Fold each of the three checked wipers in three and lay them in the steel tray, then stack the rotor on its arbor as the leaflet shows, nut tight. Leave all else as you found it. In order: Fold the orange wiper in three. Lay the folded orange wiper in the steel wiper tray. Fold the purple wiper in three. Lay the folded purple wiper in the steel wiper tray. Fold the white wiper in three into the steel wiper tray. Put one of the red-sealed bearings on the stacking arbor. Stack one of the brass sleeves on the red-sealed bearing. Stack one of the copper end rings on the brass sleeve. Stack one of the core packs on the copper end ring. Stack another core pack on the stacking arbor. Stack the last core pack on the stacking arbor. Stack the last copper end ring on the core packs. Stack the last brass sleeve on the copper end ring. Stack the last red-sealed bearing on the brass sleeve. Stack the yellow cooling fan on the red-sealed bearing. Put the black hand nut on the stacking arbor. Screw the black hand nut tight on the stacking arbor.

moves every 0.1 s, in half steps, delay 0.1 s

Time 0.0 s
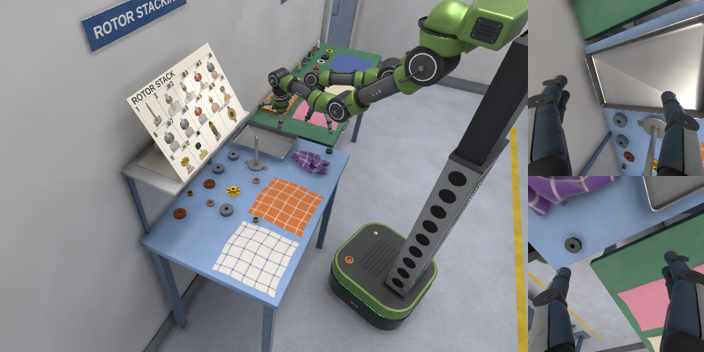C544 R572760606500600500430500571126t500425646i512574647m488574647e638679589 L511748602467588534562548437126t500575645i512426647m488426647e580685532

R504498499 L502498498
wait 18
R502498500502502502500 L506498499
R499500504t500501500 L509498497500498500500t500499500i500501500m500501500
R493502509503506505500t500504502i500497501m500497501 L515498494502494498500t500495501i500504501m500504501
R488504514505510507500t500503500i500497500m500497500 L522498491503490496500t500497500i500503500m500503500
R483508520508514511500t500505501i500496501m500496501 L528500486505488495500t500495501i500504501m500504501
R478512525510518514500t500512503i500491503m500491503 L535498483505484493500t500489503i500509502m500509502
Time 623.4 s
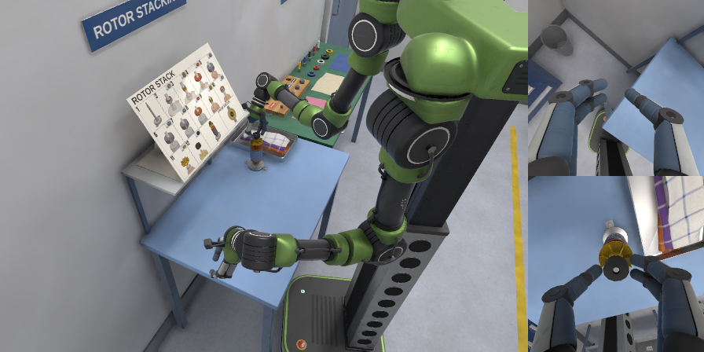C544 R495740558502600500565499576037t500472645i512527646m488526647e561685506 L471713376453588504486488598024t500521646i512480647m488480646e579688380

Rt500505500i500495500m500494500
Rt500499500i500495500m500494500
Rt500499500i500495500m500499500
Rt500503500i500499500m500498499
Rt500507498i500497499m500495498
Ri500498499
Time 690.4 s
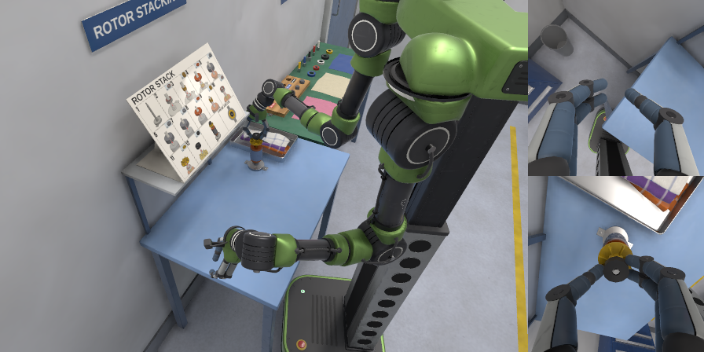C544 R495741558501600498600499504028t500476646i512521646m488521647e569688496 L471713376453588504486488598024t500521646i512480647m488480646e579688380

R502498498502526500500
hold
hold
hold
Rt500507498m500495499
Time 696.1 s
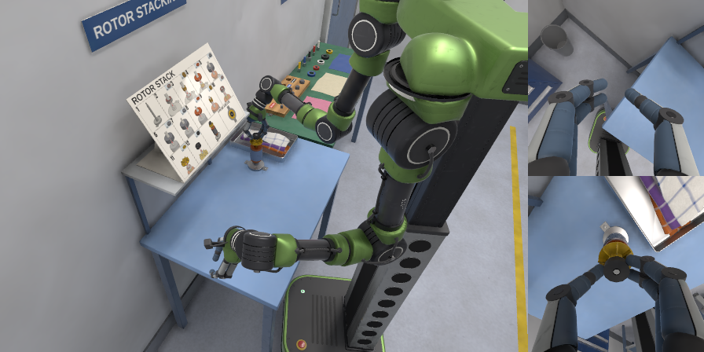C544 R494742558502600499590499544028t500476645i512522646m488521647e565687502 L471713376453588504486488598024t500521646i512480647m488480646e579688380

R500498498500584502500
R502498498502584500500
R502498498502572500500
R502498498502548500500
hold
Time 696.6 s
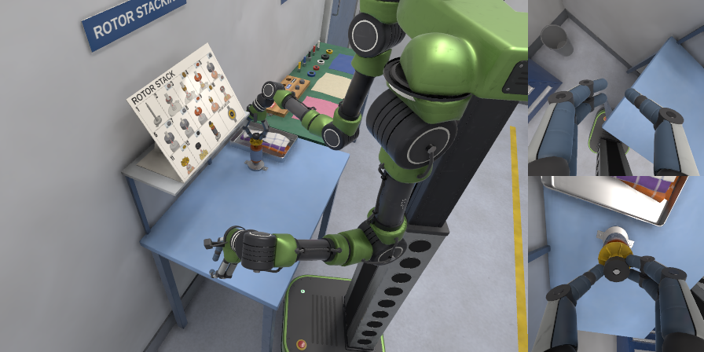C544 R494742558501600498599499490028t500477645i512522646m488522647e570688495 L471713376453588504486488598024t500521646i512480647m488480646e579688380

hold
R502498498500504500500
hold
hold
Rt500506498i500496499
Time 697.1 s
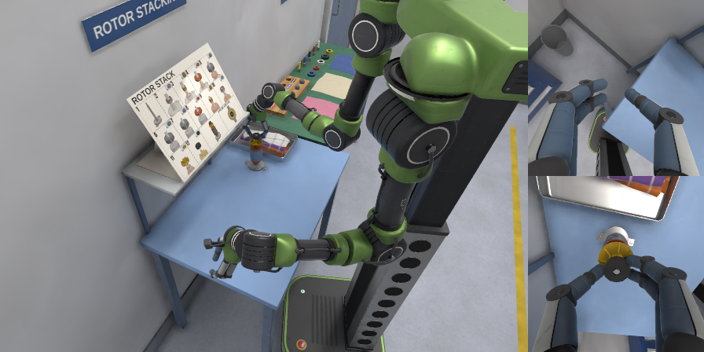C544 R494741558500600498598499483029t500476646i512523646m488522647e571688494 L471713376453588504486488598024t500521646i512480647m488480646e579688380

Rt500503500i500498500m500498500
Rt500499500i500501500m500501500
Rt500498500i500502500m500502500
Rt500497500i500503500m500503500
Rt500497500i500503500m500503500
Rt500498500m500503500
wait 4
R502498500500490500500
R502498500500466500500
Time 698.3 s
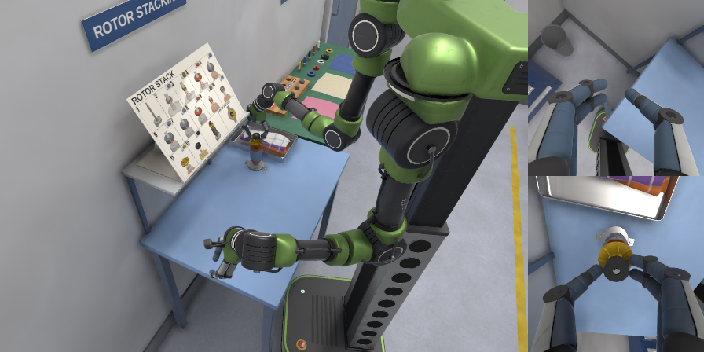C544 R494742558500600498599499483037t500472646i512526646m488526647e571688494 L471713376453588504486488598024t500521646i512480647m488480646e579688380

R502498500500442500500
R502498500500426500500
R502498500500420502500
R502500500500418502500
R500498500500418502500
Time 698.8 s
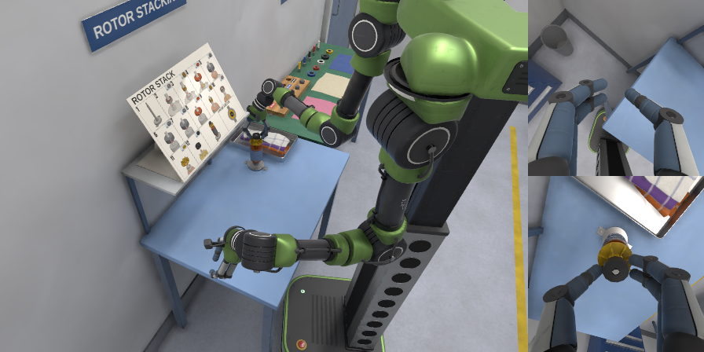C544 R495742558501600499597499525037t500472646i512526646m488526647e568688497 L471713376453588504486488598024t500521646i512480647m488480646e579688380

R500498500500418502500
R500496500500416500500
R502498498498426500500
R502498498498450500500
hold
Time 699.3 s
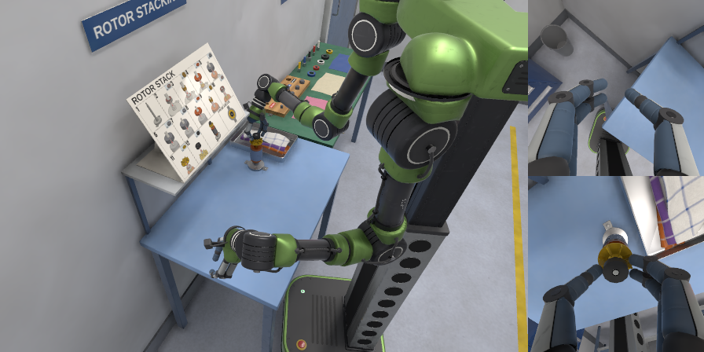C544 R494742558501600500569499572037t500472646i512526646m488526647e562686505 L471713376453588504486488598024t500521646i512480647m488480646e579688380

hold
hold
hold
R503498496
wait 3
Rt500503500i500498500m500497500
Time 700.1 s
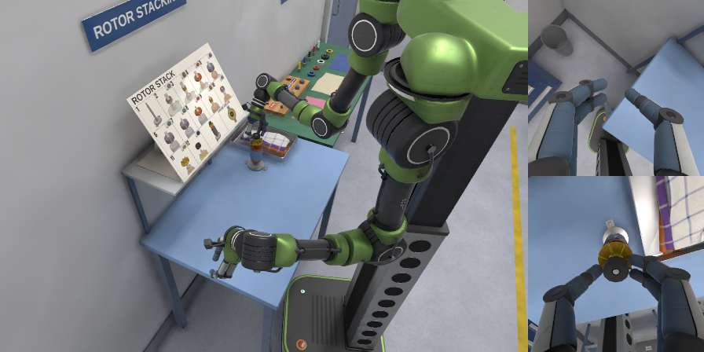C544 R495742558502600499564500577037t500472646i512526646m488526647e561685506 L471713376453588504486488598024t500521646i512480647m488480646e579688380

Rt500505500i500495500m500494500
Rt500506500
Rt500501500i500495500m500494500
Ri500499500m500497499
Rt500505498i500498499
Rt500509498i500496499m500495498
Rm500494498
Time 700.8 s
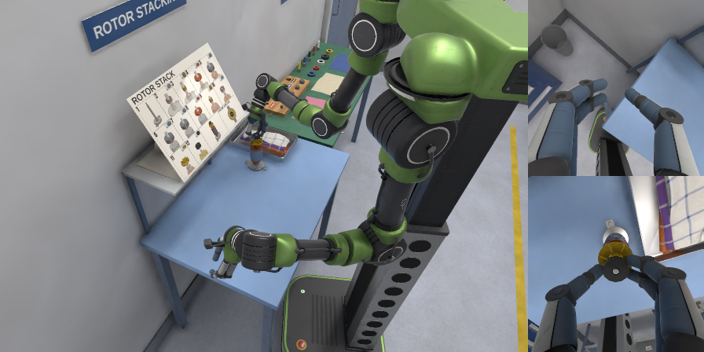C544 R495742558502600499564500577029t500476646i512522646m488521647e561685506 L471713376453588504486488598024t500521646i512480647m488480646e579688380

Rt500508498i500496499
R502498500
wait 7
R502498500500510500500
R502498498500534500500
R502498498500558500500
R502498498500572500500
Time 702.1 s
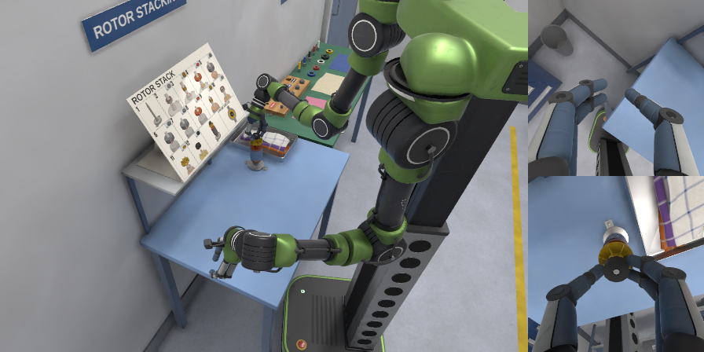C544 R494742558502600499571499570028t500476646i512522646m488521647e562685506 L471713376453588504486488598024t500521646i512480647m488480646e579688380

R502498498500580500500
R500498498502582500500
R502498498502584500500
R502498498502584502500
R502498498500582502500
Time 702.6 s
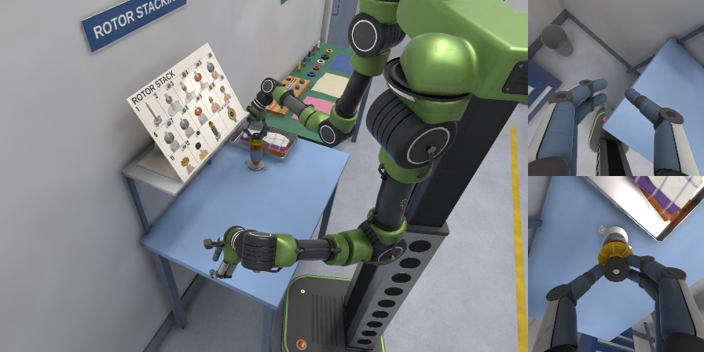C544 R494742558502600498598499522028t500476646i512522646m488521647e567687499 L471713376453588504486488598024t500521646i512480647m488480646e579688380

R500498498500572502500
R500498500500550500500
hold
R502498498502510500500
R502498498
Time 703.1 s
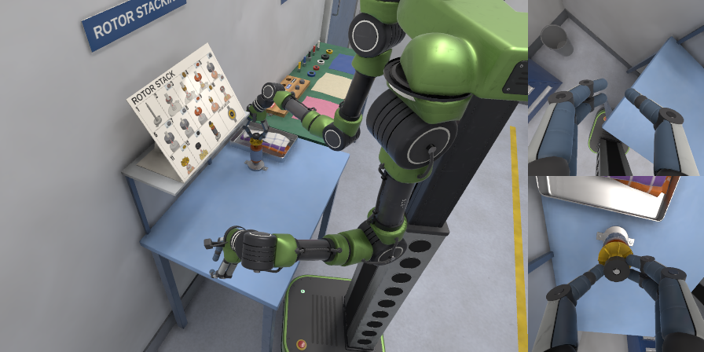C544 R494742558501600498599499483028t500477646i512522646m488521647e571688494 L471713376453588504486488598024t500521646i512480647m488480646e579688380

hold
Rt500506498m500495499
Rt500502499i500498499m500498499
Rt500499500i500501500m500501500
Rt500498500i500502500m500502500
Rt500497500i500503500m500503500
Rt500497500i500504500m500503500
Ri500503500
Ri500501500m500502500
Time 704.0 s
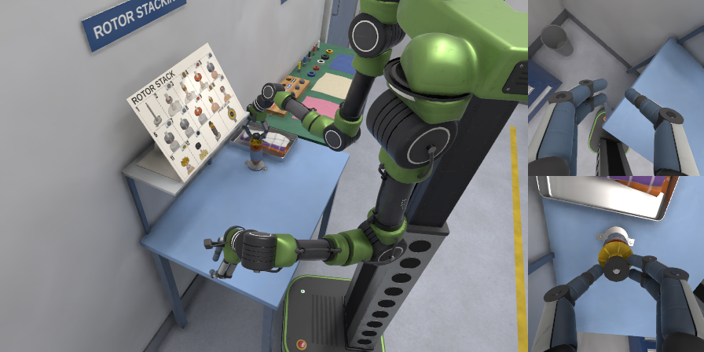C544 R494742558500600498598499483035t500473646i512525647m488524647e571688494 L471713376453588504486488598024t500521646i512480647m488480646e579688380

hold
hold
R502500500500490500500
R502500500500466500500
R502498500500444500500
R502498500500428500500
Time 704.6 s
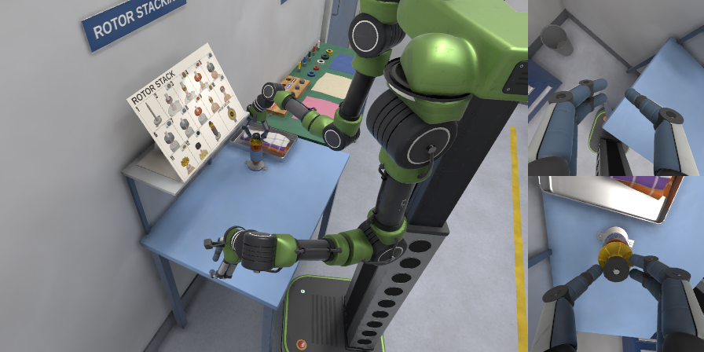C544 R494742558501600498600499492037t500472646i512527647m488526647e571688494 L471713376453588504486488598024t500521646i512480647m488480646e579688380

R502498500500420502500
R502498500500418502500
R500496500500416502500
R500498498498416500500
R500498498498416500500
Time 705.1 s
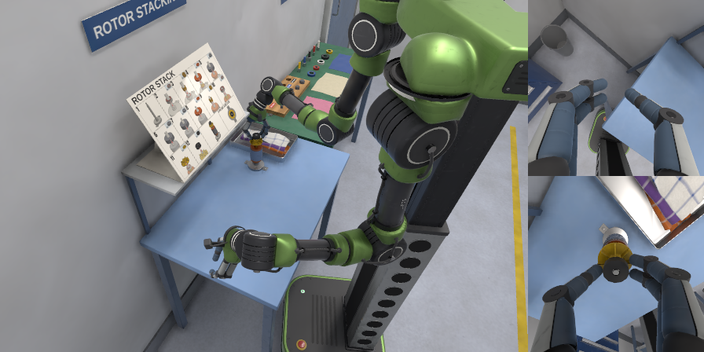C544 R494742558501600499589499546037t500472646i512527647m488526647e566687500 L471713376453588504486488598024t500521646i512480647m488480646e579688380

R502498498498426500500
R502498498500450500500
hold
hold
hold
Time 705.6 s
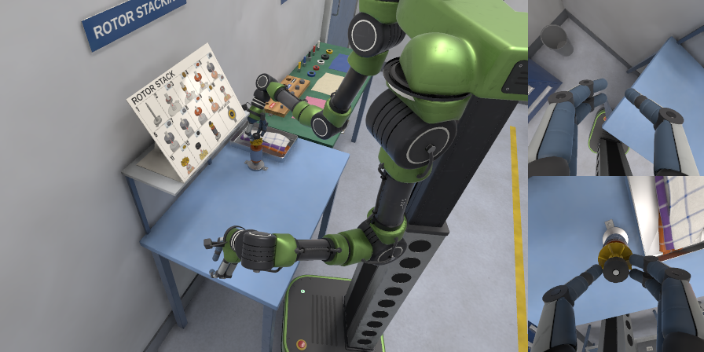C544 R495742558502600500565499576037t500472646i512527647m488526647e561685506 L471713376453588504486488598024t500521646i512480647m488480646e579688380

hold
R502498500
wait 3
R502498498t500503500i500498500m500497500
Rt500505500i500495500m500494500
Rt500505500
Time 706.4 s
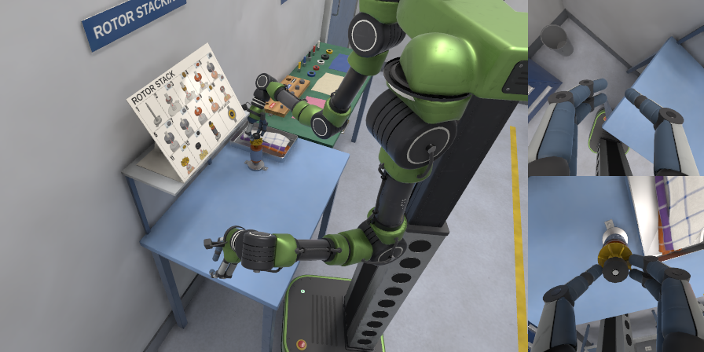C544 R495742558502600500564499577035t500473646i512526647m488525647e561685506 L471713376453588504486488598024t500521646i512480647m488480646e579688380

Rt500500499i500495500m500494500
Rt500499500i500495500m500494500
Ri500495500m500499500
Rt500503500i500499500m500497499
Rt500507498i500497499m500495498
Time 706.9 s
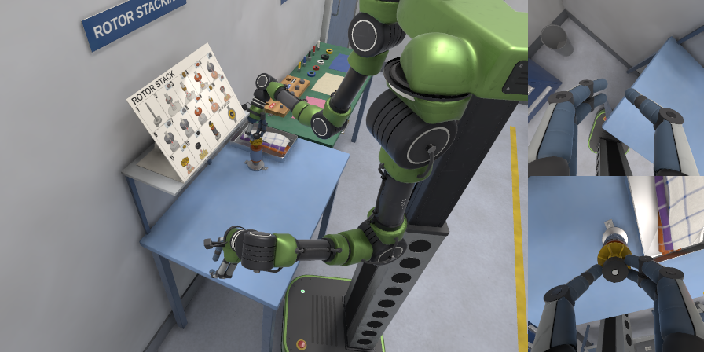C544 R495742558502600500564499577030t500473646i512520647m488521647e561685506 L471713376453588504486488598024t500521646i512480647m488480646e579688380

Rm500496498
Rm500495499
hold
Rm500495499
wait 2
R502498498498510502500
R502498498500534502500
R502498498500558500500
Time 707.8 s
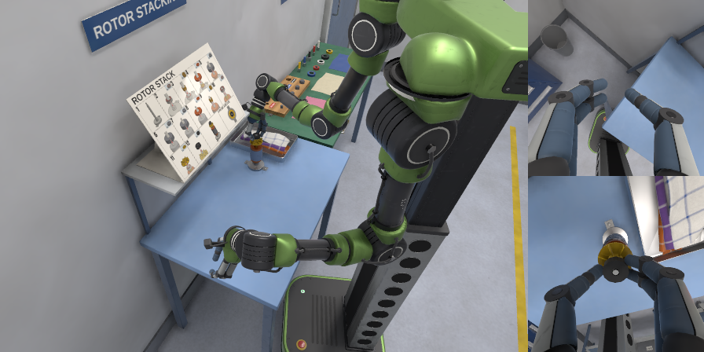C544 R495742558502600499566499575028t500475645i512520647m488520647e561685506 L471713376453588504486488598024t500521646i512480647m488480646e579688380

R502498498500574500500
R502498498500580500500
R502498498500582500500
R502498498500582500500t500506499m500494498
R502498498500584502500t500507499i500496499
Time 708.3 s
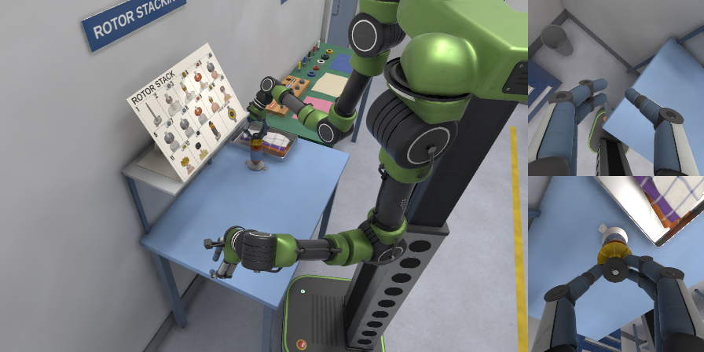C544 R495742558502600498594499533029t500475645i512520647m488520647e566687500 L471713376453588504486488598024t500521646i512480647m488480646e579688380

R502498498502584502500
R502498498502574502500t500507498
R500498498502548502500m500494498
Rt500508498
R500498498500510500500
